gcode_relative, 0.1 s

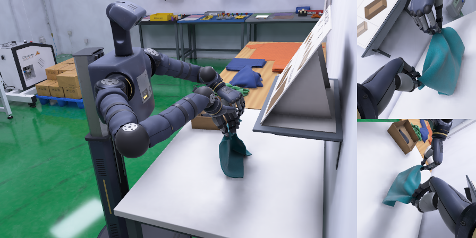R 476 -132 998, 34 -2 -94, 13 99 3, 0, tips 17 41 123, 21 57 125, 4 56 124, -13 52 122, -28 54 109. L 498 53 981, 32 -1 -95, -71 66 -25, 0, tips 14 -39 125, 22 -55 127, 4 -45 124, -13 -47 122, -28 -49 109. Base. Camera 573 -1215 1575, -23 88 -42, 97 22 -8

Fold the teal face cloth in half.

T1 G91 G1 X-5.7 Y0.7 Z-4.8 A0.2 B0.8 C0.0 S0.0
T2 G91 G1 X-6.3 Y0.0 Z-5.5 A0.1 B1.0 C0.2 S0.4
